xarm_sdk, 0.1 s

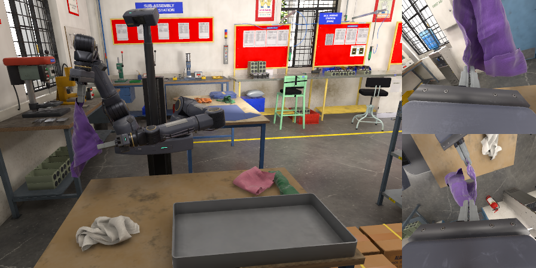R 474 -243 472, 14 -18 -98, 97 -17 17, 2. L 523 -180 277, 24 -97 -11, -87 -16 -46, 2. Base. Camera 1581 164 665, -95 7 -32, 9 100 -3
right.set_servo_cartesian([474.1, -243.3, 472.0, 170.4, 8.5, 78.9])
right.set_gripper_position(14)
left.set_servo_cartesian([522.9, -180.0, 276.7, -103.0, -62.1, -154.7])
left.set_gripper_position(15)
base.move(0.0, 0.0, 0.0)

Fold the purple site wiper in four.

right.set_servo_cartesian([474.0, -248.1, 471.7, 171.7, 9.9, 84.8])
right.set_gripper_position(0)
left.set_servo_cartesian([521.1, -175.4, 279.0, -106.1, -63.2, -152.3])
left.set_gripper_position(0)
base.move(0.0, 0.1, 0.0)
